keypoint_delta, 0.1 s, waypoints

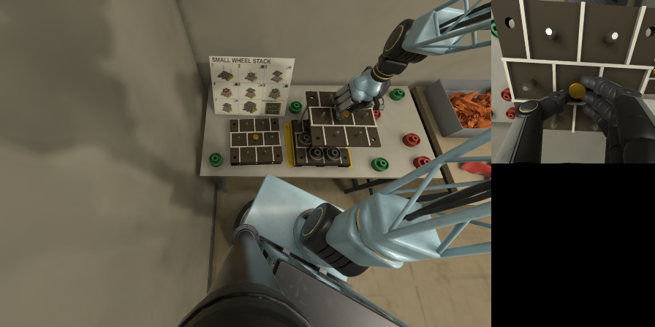R 413 575 429, -1 100 1, -100 -1 1, 13, tips 0 -13 174, 30 21 175, 0 23 176, -30 31 177. Base. Camera 869, 0 95 33, 100 0 0

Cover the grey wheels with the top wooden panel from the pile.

R501526499487501500512501500t500514494i500488496m500489496r500500500 B500500500
